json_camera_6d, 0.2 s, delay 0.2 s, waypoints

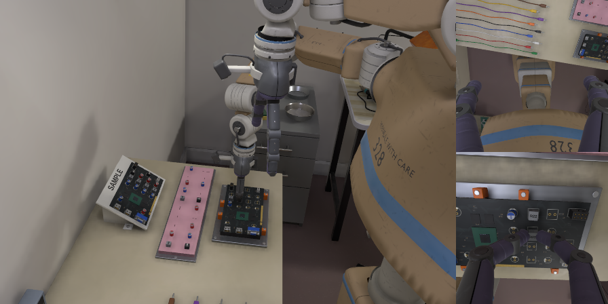R 34 124 1301, -6 84 54, 10 -53 84, 7, tips 0 -11 146, 0 12 146. L 59 -18 736, -5 84 54, -11 -54 84, 126, tips 0 75 146, 0 -74 147. Base. Camera 848, 6 -84 -54
{"right": {"position": [0.034, 0.124, 1.301], "rotation": [-0.993, -0.103, 0.058, 0.104, -0.529, 0.842], "gripper": 0.007, "thumb": [0.000, -0.011, 0.146], "index": [0.000, 0.012, 0.146]}, "left": {"position": [0.059, -0.018, 0.736], "rotation": [-0.993, 0.012, -0.118, -0.105, -0.539, 0.836], "gripper": 0.126, "thumb": [0.000, 0.075, 0.146], "index": [0.000, -0.074, 0.147]}, "base": [0.000, 0.000, 0.000]}

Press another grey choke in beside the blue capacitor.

{"right": {"position": [0.033, 0.127, 1.303], "rotation": [-0.991, -0.111, 0.072, 0.120, -0.528, 0.841], "gripper": 0.000, "thumb": [0.000, -0.002, 0.142], "index": [0.000, -0.001, 0.141]}, "left": {"position": [0.059, -0.018, 0.736], "rotation": [-0.993, 0.011, -0.118, -0.106, -0.540, 0.835], "gripper": 0.126, "thumb": [0.000, 0.075, 0.146], "index": [0.000, -0.074, 0.147]}, "base": [0.000, 0.000, 0.001]}
